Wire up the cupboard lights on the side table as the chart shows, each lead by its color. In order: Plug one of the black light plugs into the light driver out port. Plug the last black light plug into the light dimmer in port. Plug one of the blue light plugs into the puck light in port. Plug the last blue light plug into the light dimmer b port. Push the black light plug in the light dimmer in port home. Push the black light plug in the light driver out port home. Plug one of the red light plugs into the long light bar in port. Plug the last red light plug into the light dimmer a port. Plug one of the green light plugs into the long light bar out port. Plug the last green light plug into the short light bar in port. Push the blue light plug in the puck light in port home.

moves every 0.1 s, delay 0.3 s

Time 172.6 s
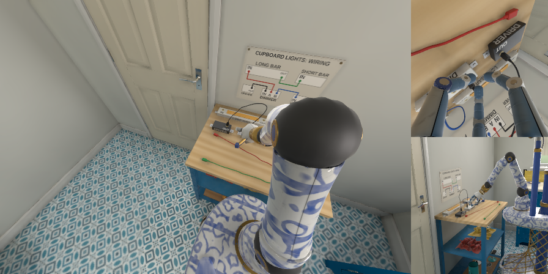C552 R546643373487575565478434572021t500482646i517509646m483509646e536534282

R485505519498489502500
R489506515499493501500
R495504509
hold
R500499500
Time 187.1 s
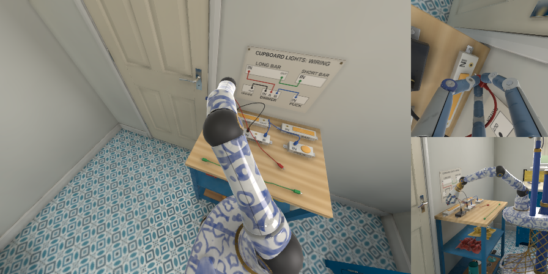C552 R525635422508580559530442575006t500492645i512505646m488504646e509564308

R501513501
hold
R500500500
R500499500
R500500500
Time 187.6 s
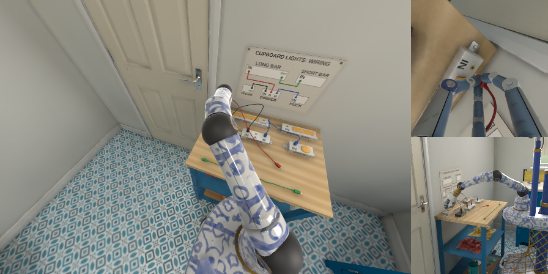C552 R526645425512579559520439577006t500493644i512504646m488504646e508569311

R500501500500500501500
R500503501500500502500
R500504502501500502500
R500504502501500502500
R500503501500499502500
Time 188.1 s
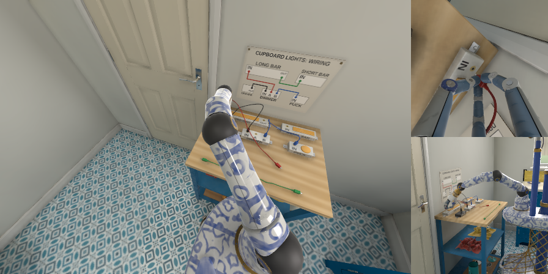C552 R526646426511580560521440577006t500493644i512504646m488504646e509569312

R500504501500499502500
R500504501
R500504501
R500504500
R500504500
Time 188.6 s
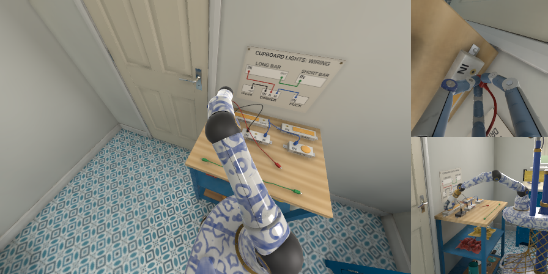C552 R526648426508579560522440577006t500493644i512504646m488504646e511569313

R500504500
R500504500e496505501
R500504500e496505501
R499505500e498503501
R500504501
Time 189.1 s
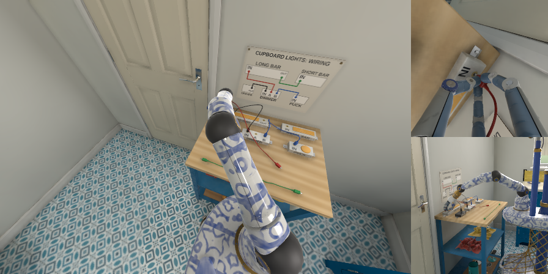C552 R526650427508579560522440577005t500494644i512504646m488504646e510571314

hold
hold
Rt500505497i485493491m516494491
R500503501499501500500t500511493i477489485m523489485
Rt500513492i475488483m525488483
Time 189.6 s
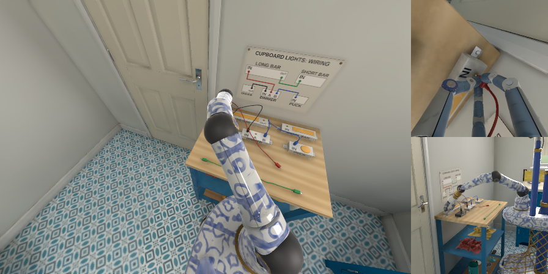C552 R526650427508579560522439576005t500495643i512505646m488504646e510571314

hold
hold
R500505502
R500507502
R500509502m525488483
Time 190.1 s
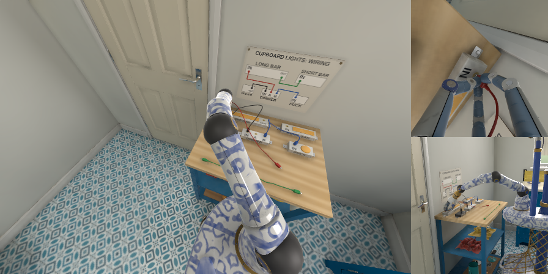C552 R526651427509580560523440577003t500496643i511504645m488504646e509572314

R500511502
R500512503
R500513503
hold
R500501502
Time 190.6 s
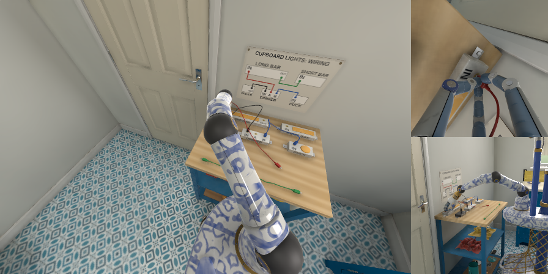C552 R526652427509580560523440577003t500496642i511504645m488504646e509573315

hold
hold
hold
hold
hold
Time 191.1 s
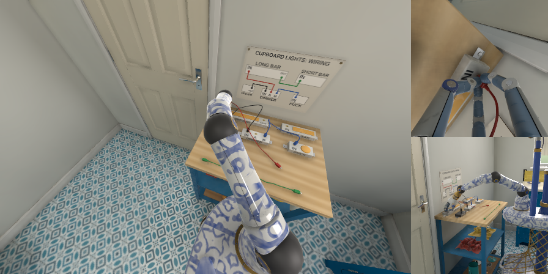C552 R526652427509580560523440577003t500496643i511504645m488504646e509572314

R500501502t500507496i486494492m515494492
R500500501t500501500i498499500m502499500
Rt500499500i501500500m499500500
R499499499t500499500i501501500m499501500
R495496493t500498499i501501499m499501499
R489491484t500497499i502501499m499501499
R483485472t500489501i507505500m495505499
R479481463t500493503i502503501m499504500
R477477454t500488503i505505501m495506500
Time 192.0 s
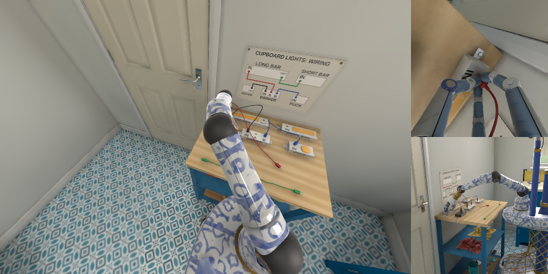C552 R524651424509580560523440577009t500494643i513505646m484505647e508569311

R478475447t500487503i507506501m493506501
R484475442498501500500t500488501
R492476440497500499500e492470447
R502478441491498496500i502502500m498501500
R511480443485495492500
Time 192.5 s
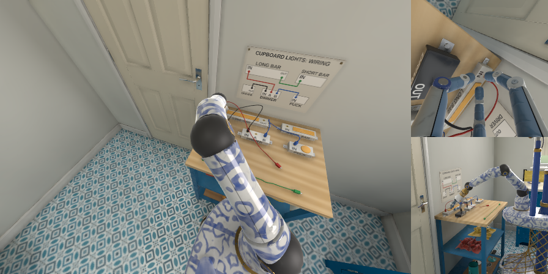C552 R514640402508579560522439576031t500477646i521511646m479512646e501552289

R521485449480493490500
R529489454477492489500
R534492461476491489500
R538495465475490489500e508497506
R540498470474490490500
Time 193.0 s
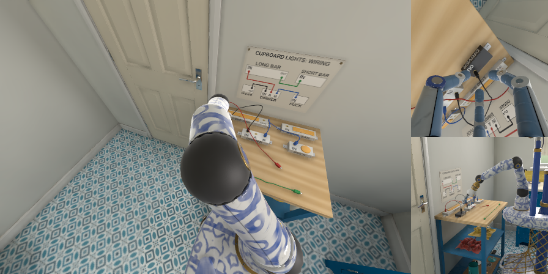C552 R519630374513589544509455589040t500472646i524514647m476514647e504541272

R542500473473490491500
R544503476473490492500
R544505478473489493500
R544507481473489495500e504517536
R545509483473490496500
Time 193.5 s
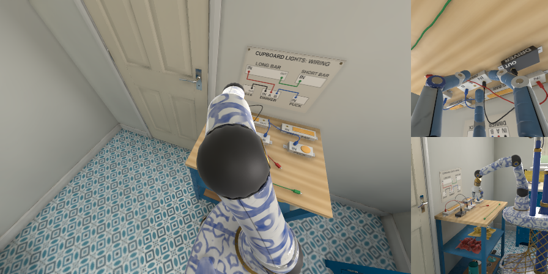C552 R539629356525597507486496599040t500472646i524514647m476514647e509541278

R545512485473490497500
R546515486473490498500
R545518486474491499500
R544521487475491499500e511533540
R538523488478493500500
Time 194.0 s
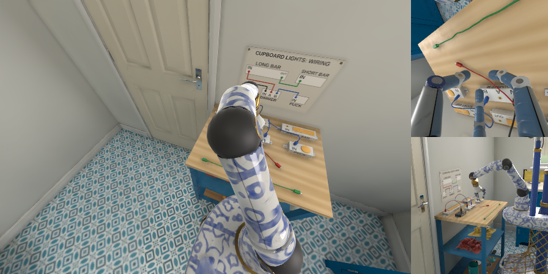C552 R563634346535588468469543585040t500472646i524514647m476514647e514551298

R531524490482495500500
R522522491490497500500
R513518493
R506510495
R502504499
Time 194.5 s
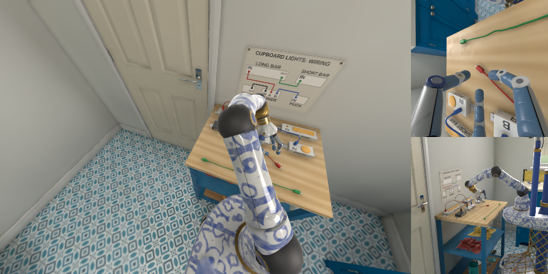C552 R583645339540570441461572558040t500472646i524514647m476514647e520566314

hold
hold
R502501497t500502500i498498500m503499500
R504503494t500504500i496497500m504498500
R507505491500499500500m504498500
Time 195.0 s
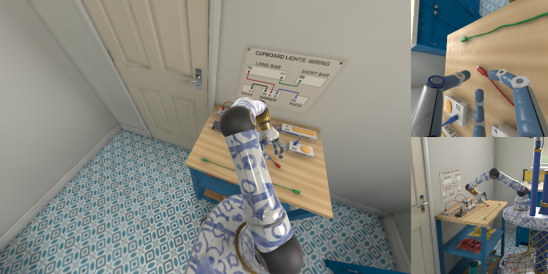C552 R585649338541569441460572557040t500472646i524514647m476514647e520567315

R508506491t500501500i498499499m502499499
R508507490501499500500t500504499i494497498m506496498
R507508490501499500500t500501500i499500500m501499500
R506509491t500504499i495497498m505497498
R505509494500499500500t500500501i502501501m498501501
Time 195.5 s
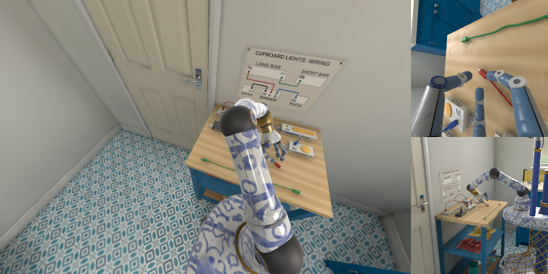C552 R588651334542569441460572556031t500476646i520511646m480512646e521566315

R503509497e497506503
R501509499
R500508500
R500506500
R500504500
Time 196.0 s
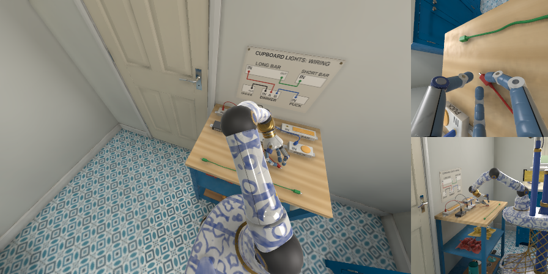C552 R591656331542570442459572556028t500478647i519511646m481511646e520567316

R500503500t500503500i498499500m502499500
R500503500t500505500i496498500m504498500
R500504500t500505500
R500504500t500505500i496499501m504499501
R500504500t500505500i496500501m504500501
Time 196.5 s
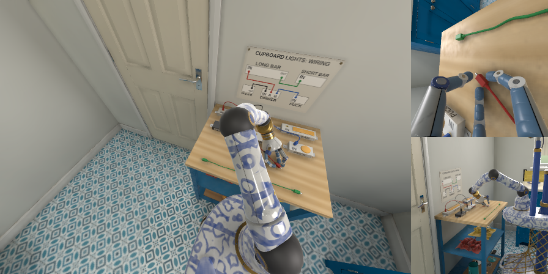C552 R591659331542570442459572556026t500479647i519510646m481510646e520569317

R500504499t500505500i496500501m504500501
R500504499t500505500i495500501m505500501
Rt500505500i500503501m501503501
R501503499t500502499i497502499m503502499
Rt500506496i492500496m508500496
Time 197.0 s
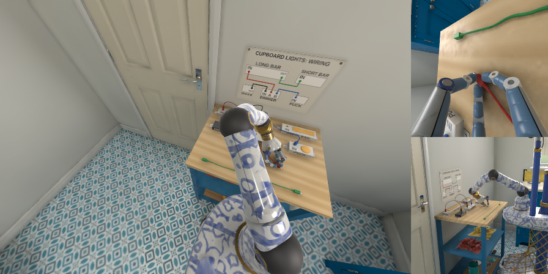C552 R591660331543570442459572556011t500487647i513504646m487504646e521569317

Rt500509495i487497494m512497494
Rt500510495i487497494m513497494
hold
R500501500
R500494500
R499486502501500500500
R496478505504501499500t500505497i487496493m513496493
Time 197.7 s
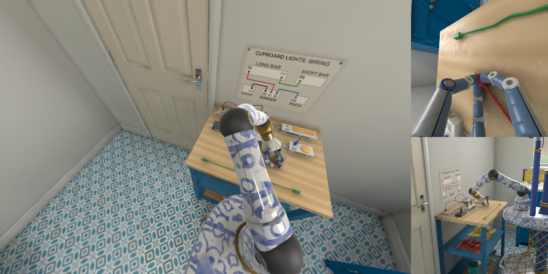C552 R591660331543570442459572556008t500489646i512503645m488503645e521570317

R493474509508503498500t500503498i486495493m514495493
R491473513516506498500
R489476515523508498500
R488479516527510497500e492471470
R487483517527511498500e492475470
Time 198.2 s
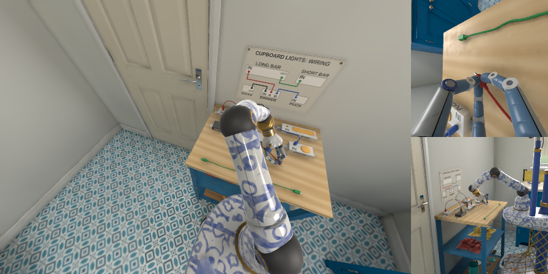C552 R588651334542574447462567563006t500493644i512504646m488504646e520561311

R487486519528511499500t500503499i486496493e495476471
R489488519528512501500e498477471
R489490519528512502500m514496493
R488493519528512503500i485496492
R488494519528512504500m515496492
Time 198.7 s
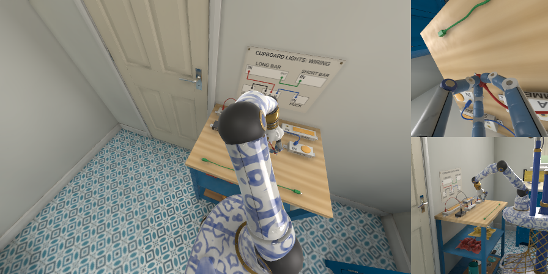C552 R582642345538591480478529593006t500492645i512504646m488504646e517547296

R489495519527513506500
R489497520527512507500t500502499i486497493m514497493
R489499522527512508500
R489502523527512509500
R490505525526511510500
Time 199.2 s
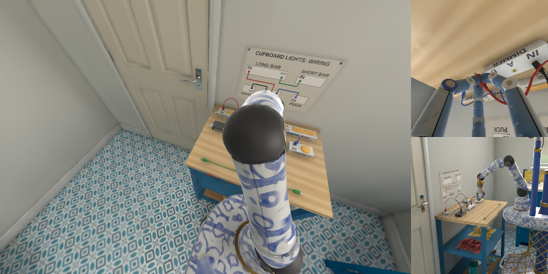C552 R576638356530593519501480598006t500492645i512504646m488504646e519539283

R492508524522508509500i485497492m515497492
R495510522517506507500
R498511519510503505500
R499512517505501502500
R499509511
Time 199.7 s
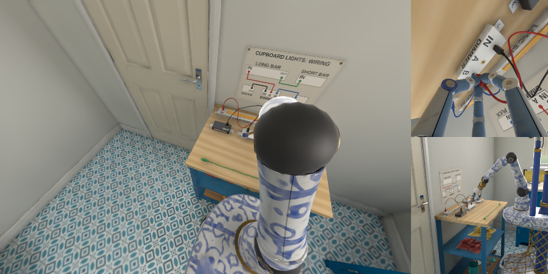C552 R570640369523582552524443579006t500492645i512504646m488504646e533534281

R499504505i485498492
Rt500501499
hold
Rt500501500
Rm515498492
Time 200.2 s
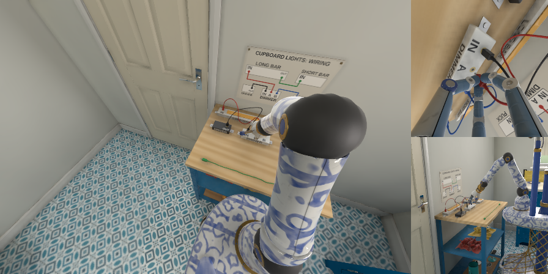C552 R570645375522579557528439574006t500492645i512505646m488504646e540535285

hold
hold
hold
R501502500501500499500
R501504501502500498500i484497492
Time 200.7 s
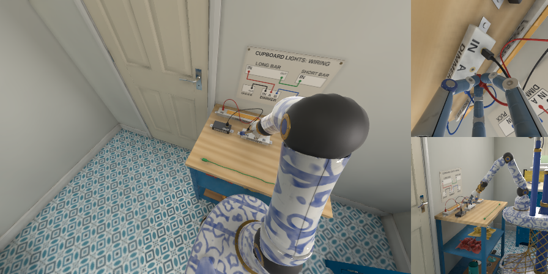C552 R570645375522579557528439574006t500492645i512505646m488505646e540535285

R501504501502500497500
R500504501502500497500m516497492
R500504501
R501505500501500499500
R500504500
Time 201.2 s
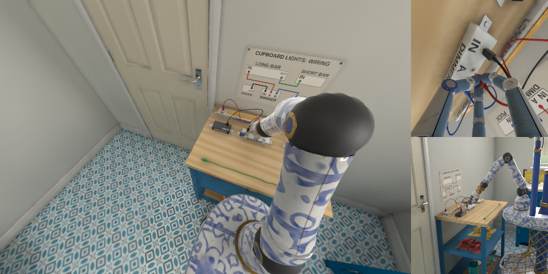C552 R570646375524577559526436573006t500492645i512505646m488505646e543536286

R499504500
R500504500
R500504500i484498492
R500504500
R501505500i484497492
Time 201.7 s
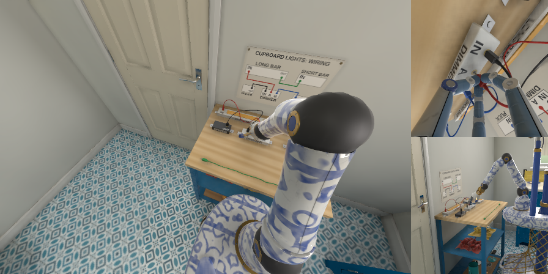C552 R570649375525576560525435572006t500492645i512505646m488505646e545537288

Rm516497492
R500503501
hold
hold
hold
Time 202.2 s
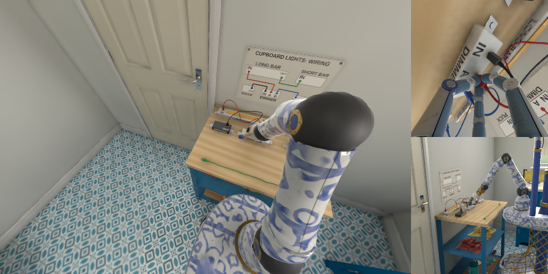C552 R570650375525576560525435572006t500493644i511506646m488506646e546537289

hold
Rt500502499i479493487m522494487
Rt500509495i472489480m528489480
Ri471488479m529489479
hold
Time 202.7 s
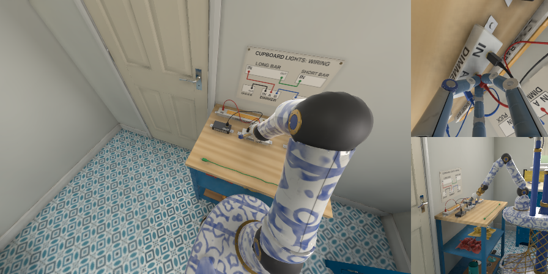C552 R570650375525576560525435572006t500494644i511506646m488506646e546537289

R501502501i473490481m528490481
R501504501m528491481
R501506502t500507496
R501508502i472490481
R501510502
